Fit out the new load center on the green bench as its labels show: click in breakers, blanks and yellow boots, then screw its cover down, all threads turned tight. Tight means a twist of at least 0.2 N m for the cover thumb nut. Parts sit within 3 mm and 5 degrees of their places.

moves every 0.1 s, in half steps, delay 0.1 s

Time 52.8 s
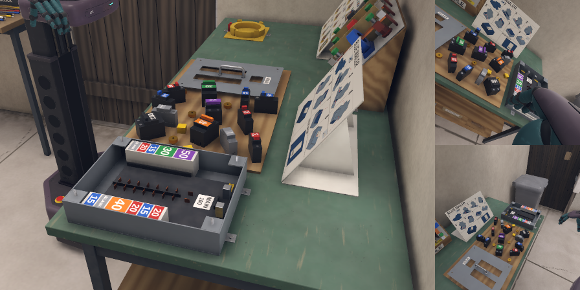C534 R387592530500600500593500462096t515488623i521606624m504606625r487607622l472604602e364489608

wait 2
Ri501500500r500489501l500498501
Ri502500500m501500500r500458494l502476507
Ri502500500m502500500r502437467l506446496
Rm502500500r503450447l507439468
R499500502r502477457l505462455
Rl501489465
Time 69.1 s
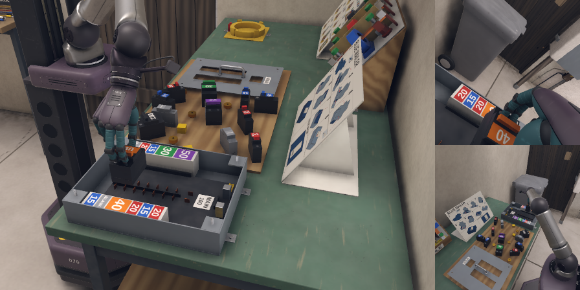C534 R454629431500600499471499404036t516521624i524572625m507573625r489542556l478542551e442554543

hold
R498514499505498498500
R498532495508498497500
R497550492511498496500
R497558492511500496500
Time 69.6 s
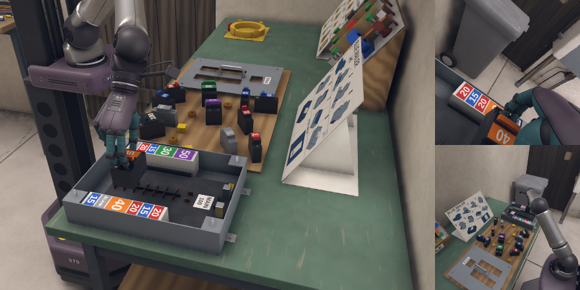C534 R454632430501600502472503404036t516521624i524572625m507573625r489542556l478542551e442555541

R497560497510500498500
R497556501508500497500
R498536504
R498516504
R498502504
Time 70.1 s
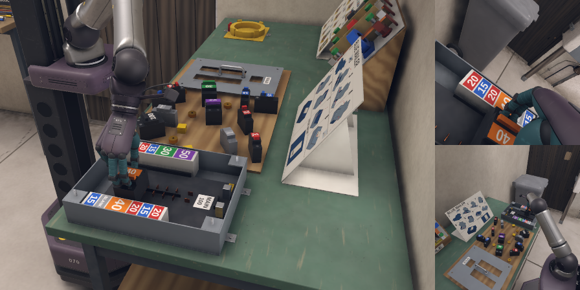C534 R454644430503600508472509404036t516521624i524572625m507573625r489542556l478542551e442560535

hold
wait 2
R499498502
R498502504
R498506504499502502500
R498508504
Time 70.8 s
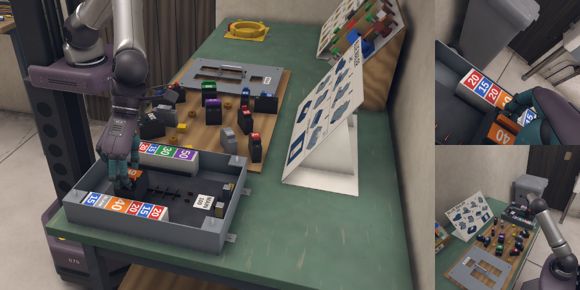C534 R454645430503600508472509404036t516521624i524572625m507573625r489542556l478542551e442560535

R498508499
R498504495
R496502494498500499500
R497502501493500501500
R499504506488500501500t503528492i498487497m499486496
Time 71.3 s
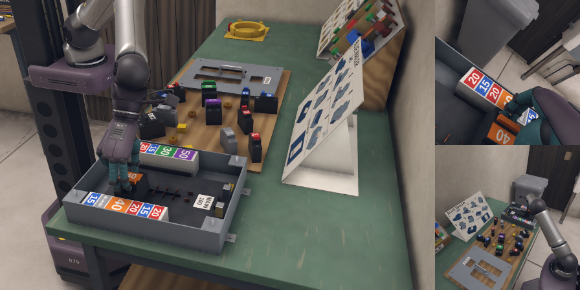C534 R454647429502600508472509405036t515521624i524572625m507573625r489542556l478542551e443562534

R500506511486500503500
R500508511488500503500
R500508509
R499510506495500502500
R498512504
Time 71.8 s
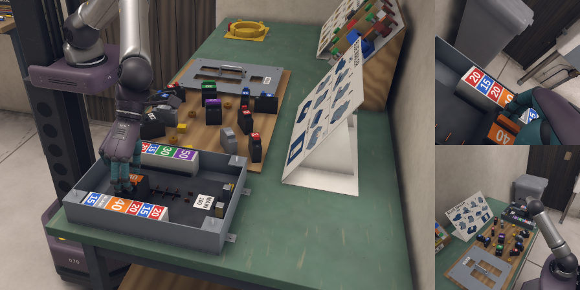C534 R454649431501600501472501404036t516521624i524572625m506572625r489542556l478542551e447562538

R498514504
R497520501
R497524501
R497528501
R497532501
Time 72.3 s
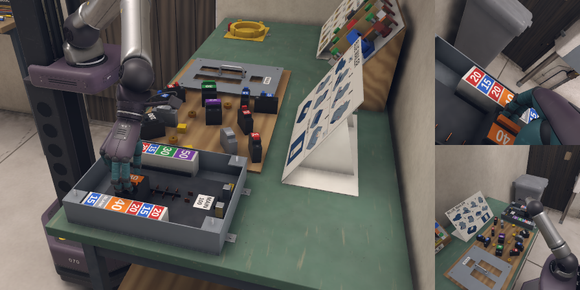C534 R454649431501600499472499404036t516521624i523572625m506572625r489542556l478542551e447562539

R499500497500500500500
R498500499
hold
R497500501
hold
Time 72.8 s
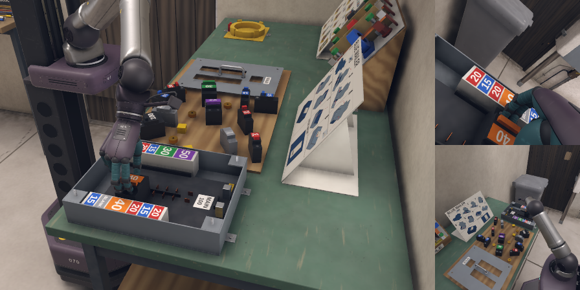C534 R454649431501600500472500404036t515520624i523571625m506571625r489542556l478542551e447562538

hold
R497498501
R497494501
R497488501
hold
R497488501500500500500
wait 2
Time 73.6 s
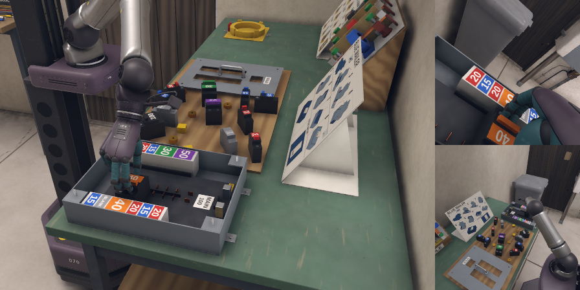C534 R454649431501600500472500404036t516521624i524572625m506572625r489542556l478542551e447562539

hold
R498496504
hold
hold
Rt501528492i499487497
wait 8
R499498502t501523494i499489498m500489497
R499494502t500509499i499496500m500496499
R499490502t500499500i500501500m500501500
Rt500497500i500503500m500503500
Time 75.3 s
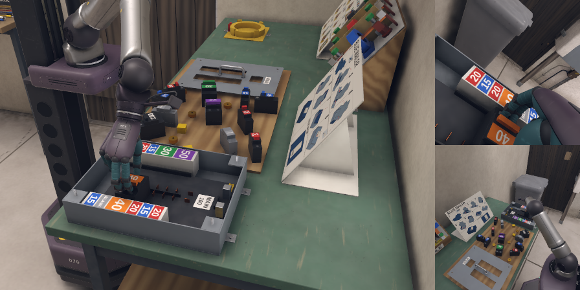C534 R454649431501600500472500404038t516520625i524573626m507573625r489542556l478542551e447562539

Rt500496500i500505500m500505500
Rt500489500i500511500m500511500r500498503l500500502
Rt500491500i500508500m500508500r500498506l501498505
Rt500495500r501498506l500499503
Rr500500503l501498505
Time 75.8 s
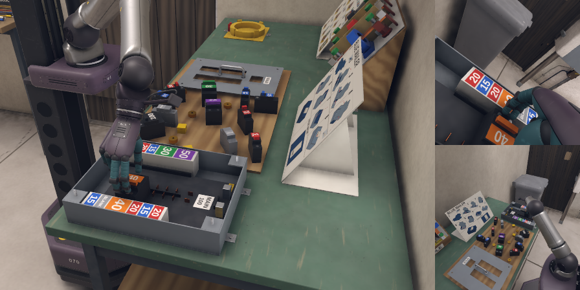C534 R454648431501600500472500404059t516509625i524583626m507583625r490540560l478541555e447561539

Rr500500502
R497498501t500501500r500500502
Rr500500502l500500502
Rr500500502
R499496502r500500502l500500501
R499494502
R499482502
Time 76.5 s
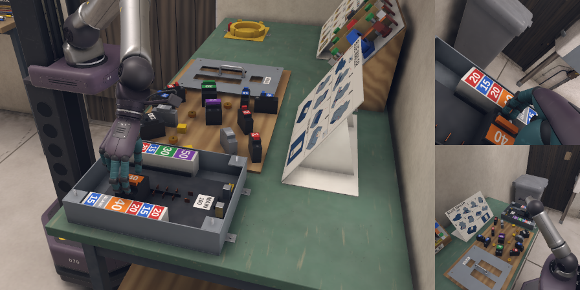C534 R454648431501600500472500404058t516510625i524583626m507583625r490540565l478539559e447561539

R498470504
R506458507
R518452514500496500500
R540454528500492500500
R559462544499488502500
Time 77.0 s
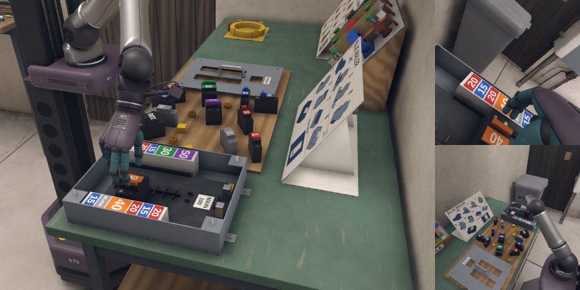C534 R455642431501600500472500404058t516510625i524583626m507583625r490540566l478539560e446559541

R586474562499486502500
R608482573500484500500
R623488582500484500500
R630490588500484500500
R633492591500482500500
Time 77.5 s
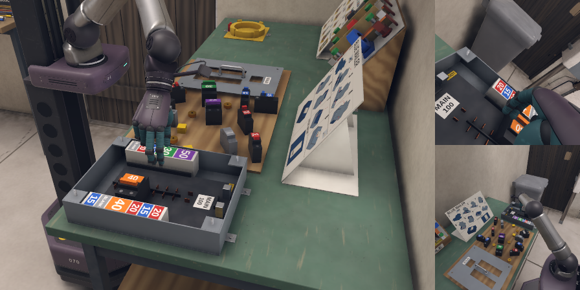C534 R474636444500600499482500402058t516510625i524583626m507583625r490540566l478539560e450556552

R634496592500482500500
R633498591502482501500
R633498589500484500500
R632498588500484500500
R628500587500484500500
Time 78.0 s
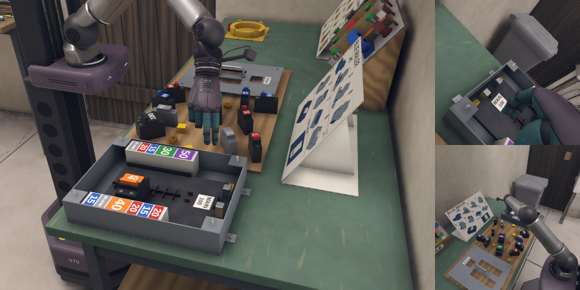C534 R503635463500600499495499400058t516510625i524583626m507583625r490540566l478539560e457559563

R612498578500484500500
R594500565501484498500
R569498548501486498500
R545500531
R525498518
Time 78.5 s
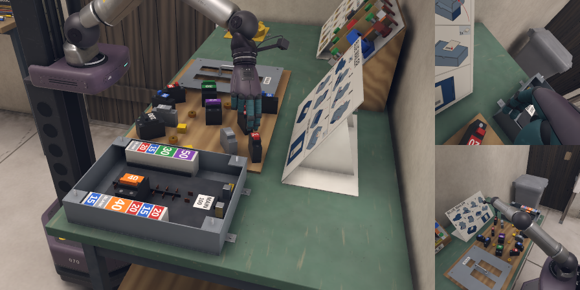C534 R527636478500600499506499400058t516510625i524583626m507583625r490540566l478539560e462564569

R509500508500498500500
hold
hold
R496498498
hold
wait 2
